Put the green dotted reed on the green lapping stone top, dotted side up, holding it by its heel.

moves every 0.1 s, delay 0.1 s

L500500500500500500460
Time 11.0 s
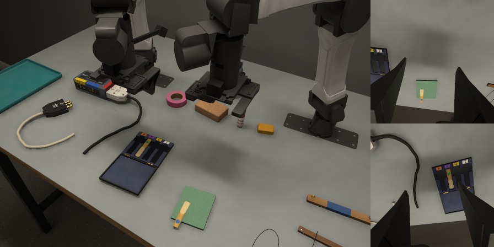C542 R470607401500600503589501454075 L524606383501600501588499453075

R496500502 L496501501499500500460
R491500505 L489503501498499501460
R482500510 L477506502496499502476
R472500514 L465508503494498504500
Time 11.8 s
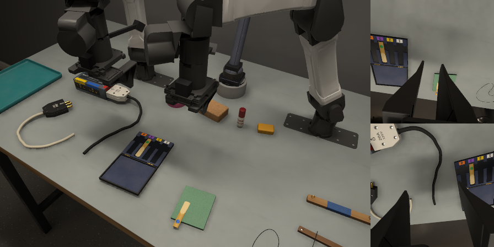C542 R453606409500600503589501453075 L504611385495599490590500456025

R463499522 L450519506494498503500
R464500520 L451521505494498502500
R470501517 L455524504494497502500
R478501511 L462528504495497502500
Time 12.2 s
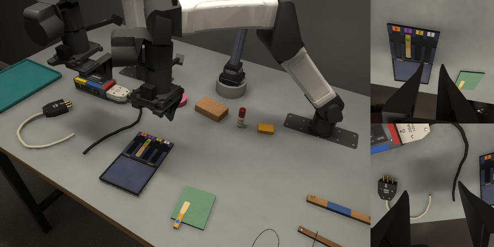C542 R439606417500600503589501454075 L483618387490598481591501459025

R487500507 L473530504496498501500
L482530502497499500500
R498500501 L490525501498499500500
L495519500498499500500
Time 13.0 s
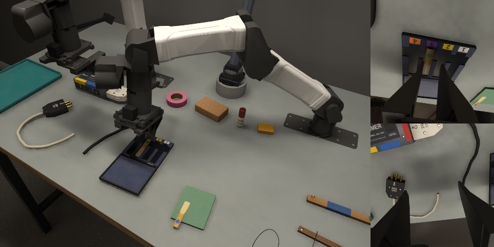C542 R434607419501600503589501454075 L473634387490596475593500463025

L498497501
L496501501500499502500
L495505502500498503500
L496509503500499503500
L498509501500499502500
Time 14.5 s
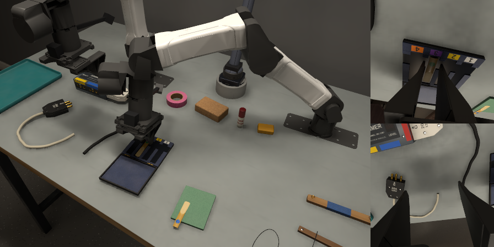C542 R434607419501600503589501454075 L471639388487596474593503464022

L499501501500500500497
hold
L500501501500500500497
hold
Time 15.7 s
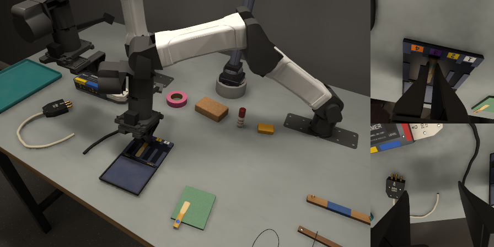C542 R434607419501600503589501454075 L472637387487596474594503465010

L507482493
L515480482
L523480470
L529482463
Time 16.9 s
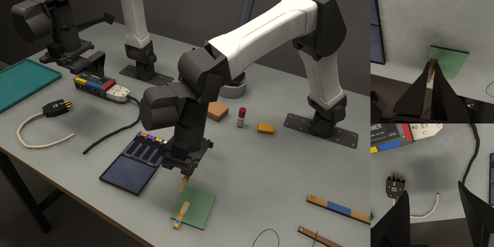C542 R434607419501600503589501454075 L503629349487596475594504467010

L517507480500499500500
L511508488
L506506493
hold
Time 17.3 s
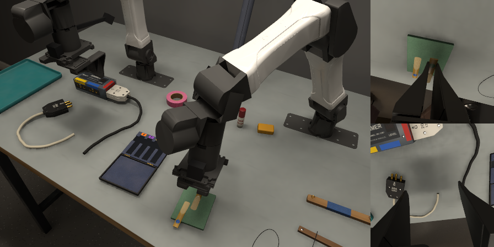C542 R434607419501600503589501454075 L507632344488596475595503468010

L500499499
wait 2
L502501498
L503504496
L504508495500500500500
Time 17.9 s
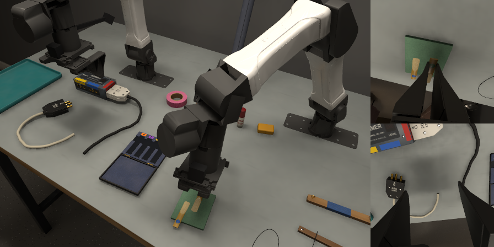C542 R434607419501600503589501454075 L508633343488596475595503468010

L503510495499500500500
L502511497
L501512499500500499500
L501511500
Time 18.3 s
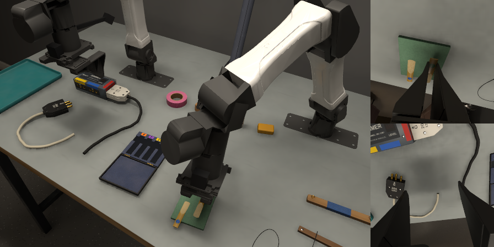C542 R434607419501600503589501454075 L509637342488596474595503468010

L502510499
hold
hold
L501503499
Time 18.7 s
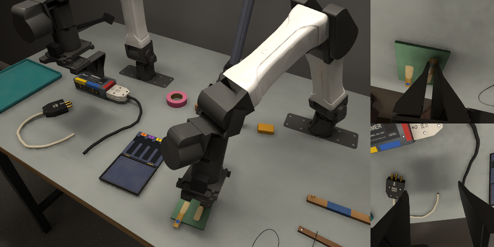C542 R434607419501600503589501454075 L509639342488596474595503468010

hold
hold
L502505499
L502508499
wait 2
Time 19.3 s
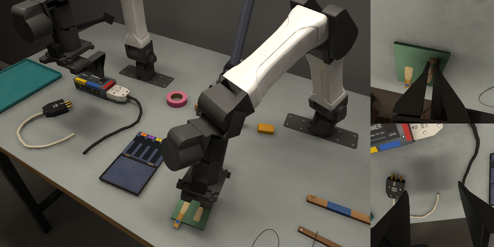C542 R434607419501600503589501454075 L509640342488596474595503468010

L501506499500500500515
hold
hold
L504506500
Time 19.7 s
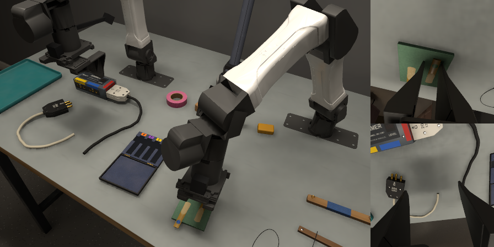C542 R434607419501600503589501454075 L508640342487596474594504468025

L504505500
L504501500
L505494500
L507481501
L508468503
L510460506
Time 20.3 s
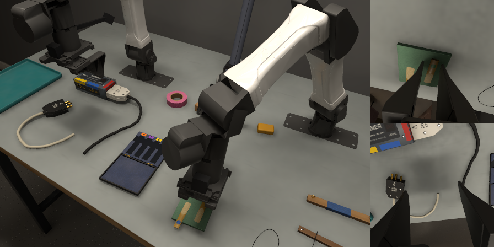C542 R434607419501600503589501454075 L510636343489596475595502468025

L514458509
L518463509
L519471509
L515480509
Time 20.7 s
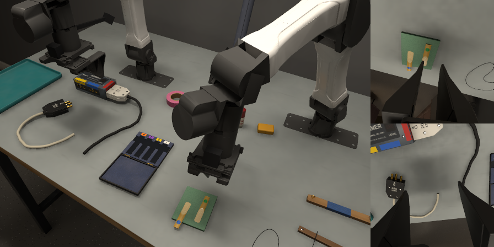C542 R434607419501600503589501454075 L515623346488596474595503468025

L512487506
L508493503
hold
hold
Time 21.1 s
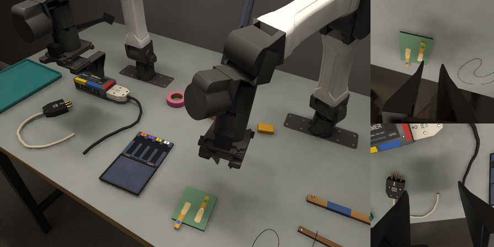C542 R434607419501600503589501454075 L519617348488596474595503468025

hold
hold
hold
hold
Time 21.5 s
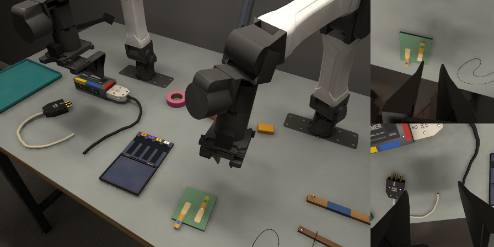C542 R434607419501600503589501454075 L519617349488596474595503468025

hold
hold
hold
hold
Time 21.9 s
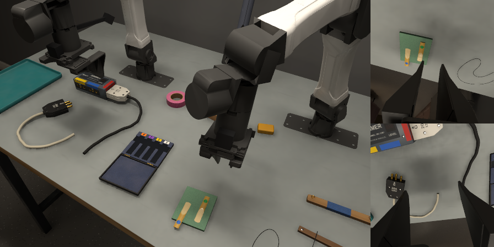C542 R434607419501600503589501454075 L519617349488596474595503468025

done
